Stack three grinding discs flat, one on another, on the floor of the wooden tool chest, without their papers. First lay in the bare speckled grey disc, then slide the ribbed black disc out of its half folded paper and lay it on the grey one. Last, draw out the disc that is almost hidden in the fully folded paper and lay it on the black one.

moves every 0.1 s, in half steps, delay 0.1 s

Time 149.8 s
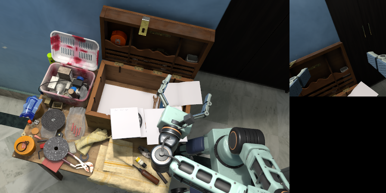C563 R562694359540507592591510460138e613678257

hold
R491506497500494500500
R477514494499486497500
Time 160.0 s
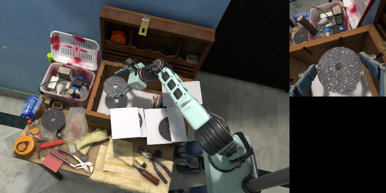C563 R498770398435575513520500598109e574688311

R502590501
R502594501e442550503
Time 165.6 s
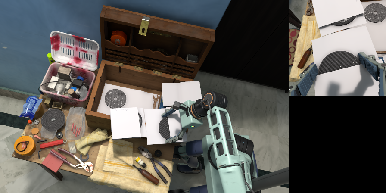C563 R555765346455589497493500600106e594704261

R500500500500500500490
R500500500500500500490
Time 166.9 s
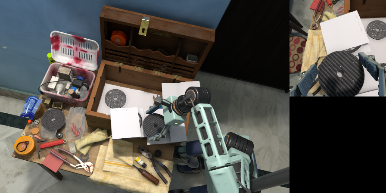C563 R536753344455589497493500600106e591704263

R496484501
R498494499
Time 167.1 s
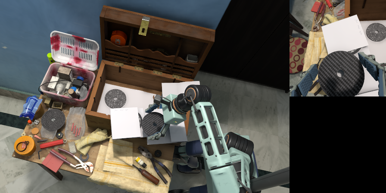C563 R535750345455589497492500600106e591703264

hold
hold
hold
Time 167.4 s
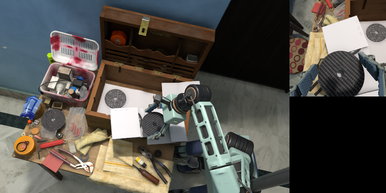C563 R535750344455589496492500600106e591703264

hold
R487500519500504500500
R472500539500508500500
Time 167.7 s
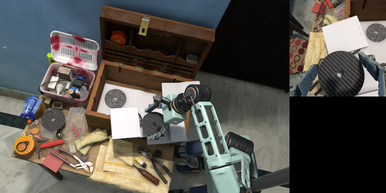C563 R534750345455589497493500600106e591703264

R456500559500512500500e458490543
R447500573500516500500e447494550
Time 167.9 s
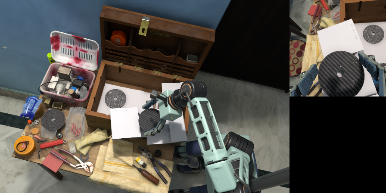C563 R530750350455589498496501600106e588701267

R440502583502520501500e446494558
R436500588501520503500e445496562
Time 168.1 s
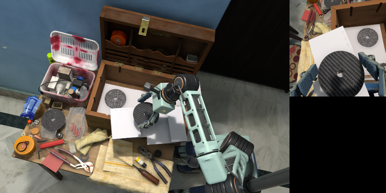C563 R524750359456590501503501600106e582700273

R437500584501520503500e445502562
R437500586501520503500e446508564
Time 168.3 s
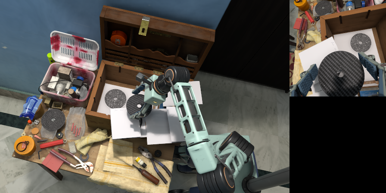C563 R517750368456590504510501599106e576700280

R436500588501520503500e448514567
R435502590502522501500
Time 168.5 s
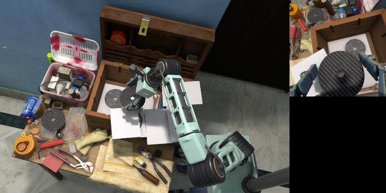C563 R510750377456589507518501598106e570700288

R439510587502520501500
R441524579503518503500
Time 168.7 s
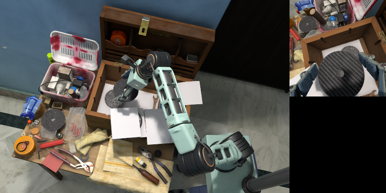C563 R503751387457590510526501597106e564702296

R453552564503516503500
R468578544501512503500
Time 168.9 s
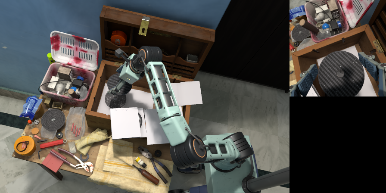C563 R497754395457589513532501595106e559705303

R483598524502506501500
R495606509
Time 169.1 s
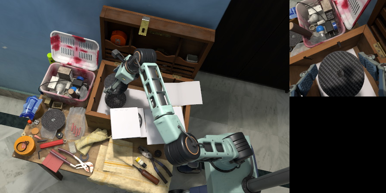C563 R494764400457589515535501594106e555709307

R500608500e475544487
R503608499
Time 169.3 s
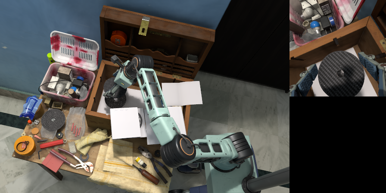C563 R493775400457589516535501594106e552713306

R503596499
R503580499
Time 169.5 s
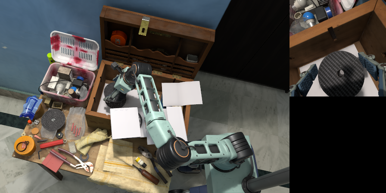C563 R493787400457589516535500594106e549718305

R502560501
R502538501
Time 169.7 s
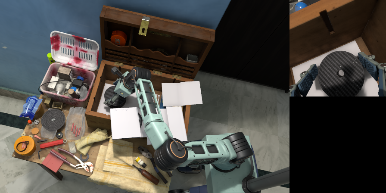C563 R494796400457589516535500594106e548721305

R501526498
R501522498
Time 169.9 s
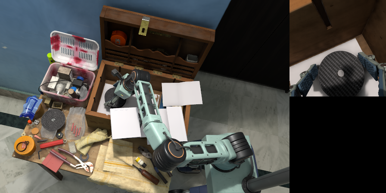C563 R494799400457589516535500594106e547723305

R500512500
hold
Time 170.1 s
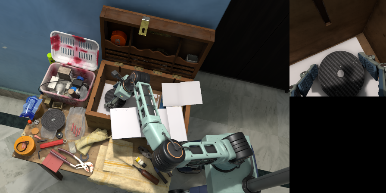C563 R494801400457589516535500594106e546724305

hold
hold
R500504500500500500514
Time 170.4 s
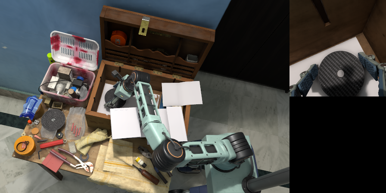C563 R494801400457589516535500594106e546724305

hold
R500500500
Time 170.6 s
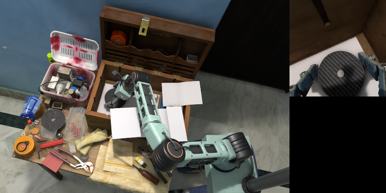C563 R494801400457589515535501594109e546724305

hold
hold
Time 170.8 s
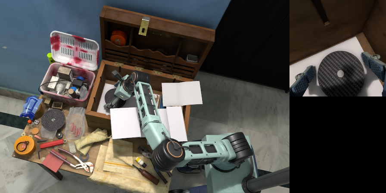C563 R494801400457589516535501594120e546724305

hold
R500496500
R501478498
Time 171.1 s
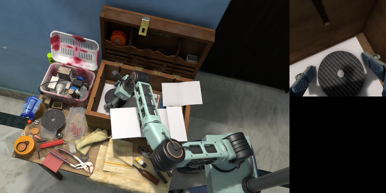C563 R494801400457589516535500594120e546724305

R501454498
R503428499
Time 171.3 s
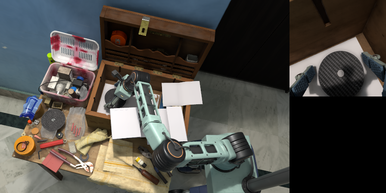C563 R494799400457589516535500594120e547723305

R506412500
R507400498
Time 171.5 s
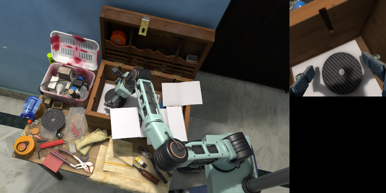C563 R494792400457589516535500594120e548720305

R507396498
R507396498
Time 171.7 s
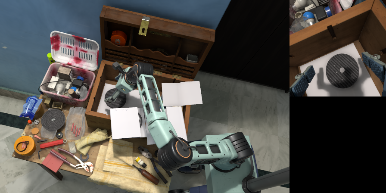C563 R495781400457589516535500594120e551715304

R510394495500498500500
R522406478501494503500e529464489
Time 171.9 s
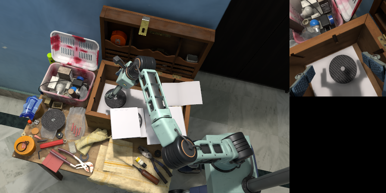C563 R496769399457589516535500594120e554711305

R536422457501488504496e538462469
R550456435501480509500e551460450
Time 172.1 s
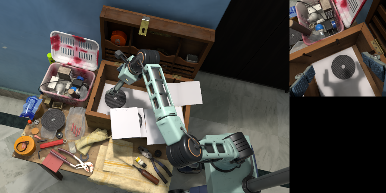C563 R498758397456589516534500594120e557707304

R560488423501476511494e560462436
R565506415501474511500e563468433
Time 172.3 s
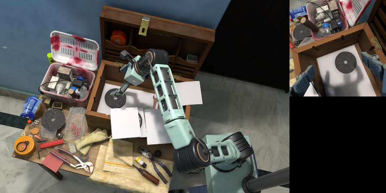C563 R503753391453587513527500596116e562703298

R563512416501474509497e561474439
R566514413501472509500e562480441
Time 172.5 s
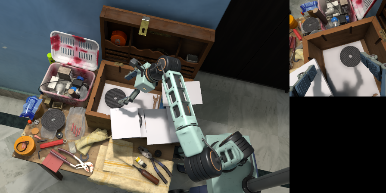C563 R511753382448585509518501598113e569699291

R565512415501472509500e561486447
R559516421499476508500e553494450
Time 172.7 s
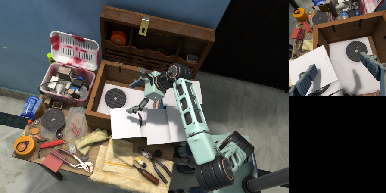C563 R518754372444582504508500600110e577697284

R551518431500480506500e544500458
R539518448501484503500e532502469
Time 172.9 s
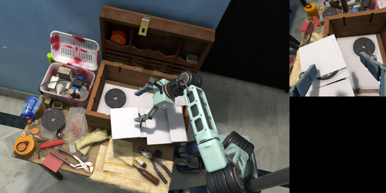C563 R524755364440580499499500600110e583696278

R526514467500490500500e519502481
R512508485e506500494
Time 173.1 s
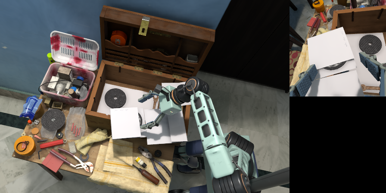C563 R529757358439579496493499600110e587696274

R503502497498498499500
R500502500
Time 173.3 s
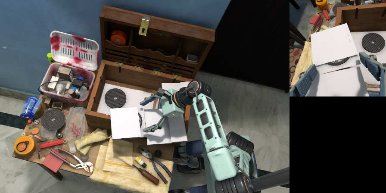C563 R531758356439579495491499600110e588697273

hold
R498502499
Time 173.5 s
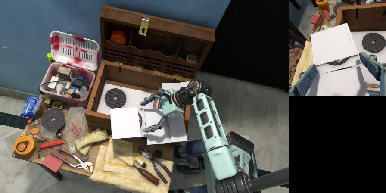C563 R531758356439579494490500600110e588696273

R499516497
R498534495500498500500e496504501
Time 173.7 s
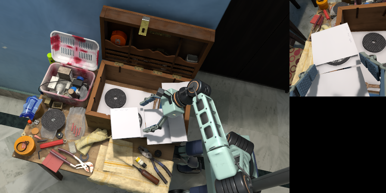C563 R531758356439579494490500600110e588696273

R499538496e492504504
R500532500e492502504
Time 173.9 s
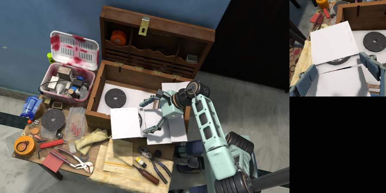C563 R530762355439579494490500599110e587696273

R500528500e494500504
R498524499e497500503
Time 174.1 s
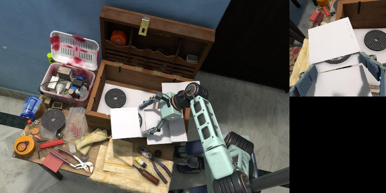C563 R530766355439579493489500599110e587697274

R490514499500502500497e496504499
R482504498500502500496e495506496
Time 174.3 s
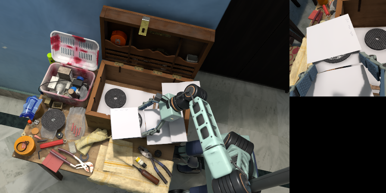C563 R530768355439579493489500599110e586697274

R475498498500502500509e496508494
R475492498500502500500e496508494
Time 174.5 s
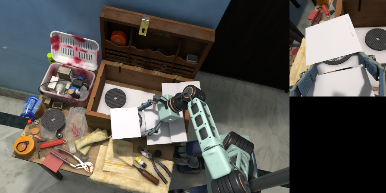C563 R528769355439579494490500600106e586697274

R475488498500502500500
R475486500500504500506
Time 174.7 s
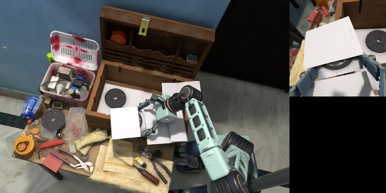C563 R525768354439579494491500600108e585698273

R473488499
R471496498500504500500
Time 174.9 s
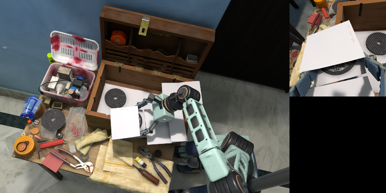C563 R522767354439579495492500600113e585699273

R473498499e489510494
R477500499501502503500
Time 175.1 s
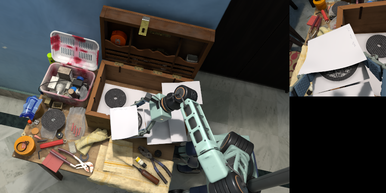C563 R519766354439579496494500600114e584699273

R485500499
hold
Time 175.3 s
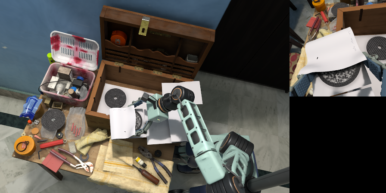C563 R517766354439579497494500600114e583700272

hold
hold
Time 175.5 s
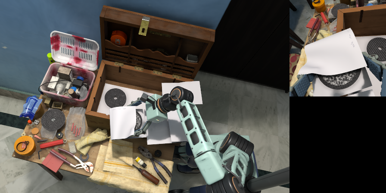C563 R516766354438579497494500600114e583700272

hold
hold
R500500500500500500460
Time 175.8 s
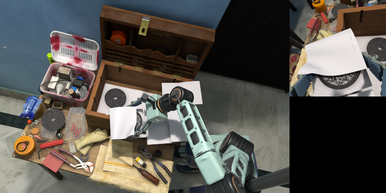C563 R516766354438579497494500600114e583700272

R500500500500500500490
R500500500500500500490
R500500500500500500490
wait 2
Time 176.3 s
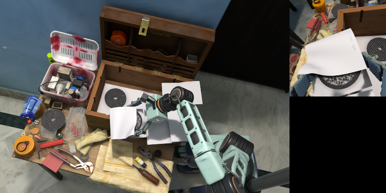C563 R516766354438579497494500600114e583700272

R500500500500500500490
R500500500500500500490
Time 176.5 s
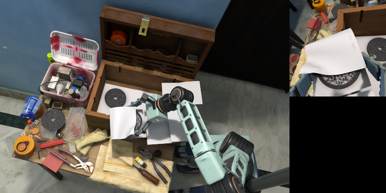C563 R516766354438579497494500600109e583700272

R500500500500500500490
R506500502498500499490
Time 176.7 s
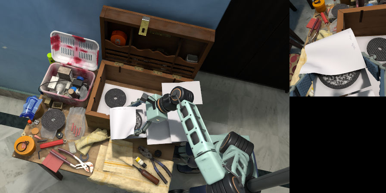C563 R516766354438579497494500600109e583700272

R513498506
R520498509
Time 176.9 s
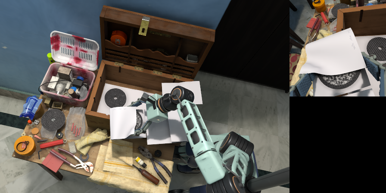C563 R517766354438579496494500600109e583700272

R524500510
R525500508
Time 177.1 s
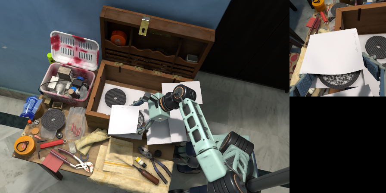C563 R519766355438579496494501600109e584699273

R521500507e499500502
R515502505
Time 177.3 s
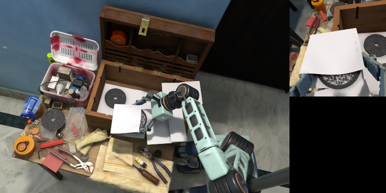C563 R522766356438579496494501600109e584698274

R511502506
R509500503
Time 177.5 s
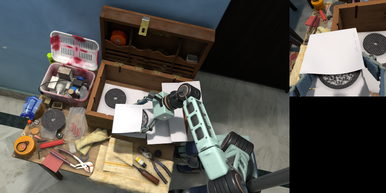C563 R523766357438579496494500600109e584698274

hold
hold
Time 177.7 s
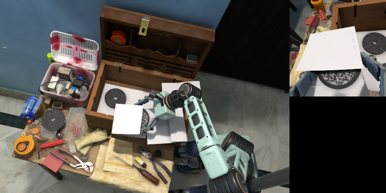C563 R524766357438579496494501600109e584698275

hold
R504498501
R508498503
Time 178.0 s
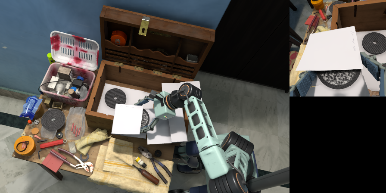C563 R524766357438579496494500600109e584698274

R509498503
R510498501
